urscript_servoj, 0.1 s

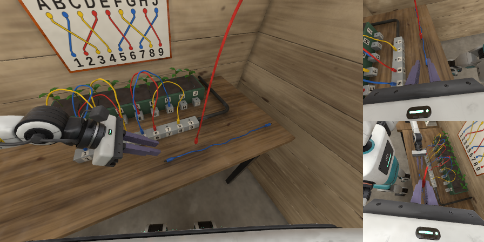R joints 140 47 -92 76 -34 105 -37, 381 -184 486, 2 57 -82, 100 -3 0, 11. L joints 96 68 -106 136 -87 37 -12, 357 77 99, 17 -69 -71, -97 -25 0, 24. Torso joints 316. Base. Camera 149 -4 463, 67 -3 -74, -5 -100 0
servoj([2.4515, 0.8269, -1.6069, 1.3185, -0.5911, 1.8281, -0.6384]) # right
rq_move(233) # right
servoj([1.6775, 1.1866, -1.8455, 2.3758, -1.5163, 0.6444, -0.2111]) # left
rq_move(208) # left
set_torso([0.316])
set_base([0.000, 0.000, 0.0000])

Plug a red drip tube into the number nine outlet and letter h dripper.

servoj([2.4502, 0.8278, -1.6071, 1.3173, -0.5913, 1.8284, -0.6402]) # right
rq_move(255) # right
servoj([1.6707, 1.1158, -1.8408, 2.3611, -1.5785, 0.6309, -0.1205]) # left
set_base([0.000, 0.000, 0.0003])
